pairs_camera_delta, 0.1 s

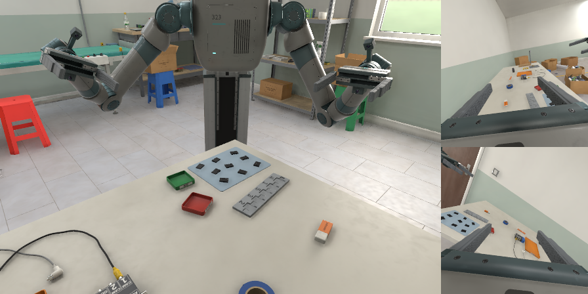R -339 -174 708, 67 47 -58, -63 -6 -77, 128. L 315 -144 700, -67 41 -62, -74 -29 61, 128. Camera 1245, 1 -88 -47

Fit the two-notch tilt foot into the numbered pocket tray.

R: position x=+1 y=+0 z=+0 | L: position x=+0 y=+0 z=+0 grip=-40
